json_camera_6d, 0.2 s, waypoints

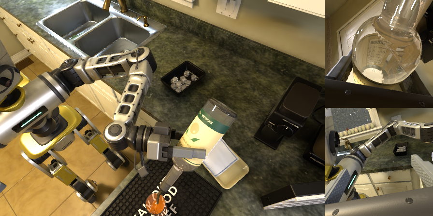R -388 139 400, 46 -68 57, 88 40 -24, 110. L 91 92 471, 99 9 -10, 12 -27 96, 75. Camera 770, -6 -55 -83
{"right": {"position": [-0.388, 0.139, 0.400], "rotation": [0.064, -0.614, -0.786, 0.884, 0.401, -0.242], "gripper": 0.110}, "left": {"position": [0.091, 0.092, 0.471], "rotation": [-0.062, 0.958, 0.279, 0.122, -0.270, 0.955], "gripper": 0.075}}

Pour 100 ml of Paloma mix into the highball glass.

{"right": {"position": [-0.388, 0.139, 0.400], "rotation": [0.063, -0.615, -0.786, 0.884, 0.401, -0.242], "gripper": 0.110}, "left": {"position": [0.090, 0.091, 0.470], "rotation": [-0.060, 0.959, 0.278, 0.124, -0.269, 0.955], "gripper": 0.064}}
